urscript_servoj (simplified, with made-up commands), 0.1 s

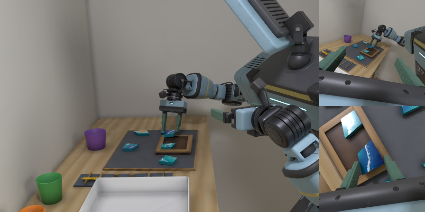R joints 2 65 45 118 -91 90 -32, 386 -485 66, 30 29 -91, 70 -72 0, 53. L joints 71 32 -9 122 -67 71 -27, 432 111 299, 0 -100 -7, -100 0 -2, 110. Torso joints 337. Base. Camera 930 927 567, -32 -91 -25, -94 35 -5
right: servoj([0.0361, 1.1320, 0.7929, 2.0515, -1.5811, 1.5783, -0.5644])
right: rq_move(132)
left: servoj([1.2414, 0.5664, -0.1511, 2.1223, -1.1660, 1.2336, -0.4723])
left: rq_move(0)
set_torso([0.337])
set_base([0.000, 0.000, 0.0000])

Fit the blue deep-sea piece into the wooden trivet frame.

right: servoj([0.0345, 1.1306, 0.7915, 2.0523, -1.5838, 1.5756, -0.5624])
right: rq_move(141)
set_base([0.000, 0.000, -0.0001])
